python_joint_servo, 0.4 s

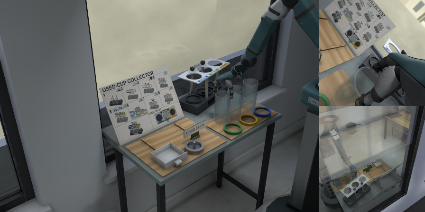R joints 78 34 124 -16 0, 180 -485 170, 0 0 -100, 21 -98 0, 78, tips 15 0 125, 21 94 127, 4 92 126. Torso joints 734. Base. Camera 1557 540 1077, -58 -64 -50, -73 68 -3
arm.servo_j([1.359, 0.602, 2.171, -0.279, -0.001])
arm.gripper.move(0.078)
arm.move_thumb(0.015, 0.000, 0.125)
arm.move_index(0.021, 0.094, 0.127)
arm.move_middle(0.004, 0.092, 0.126)
torso.move(0.734)
base.move(0.000, 0.000, 0.000)

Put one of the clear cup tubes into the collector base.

arm.servo_j([1.343, 0.497, 2.159, -0.165, -0.001])
arm.gripper.move(0.064)
arm.move_thumb(0.015, 0.012, 0.126)
arm.move_index(0.021, 0.091, 0.128)
arm.move_middle(0.004, 0.082, 0.124)
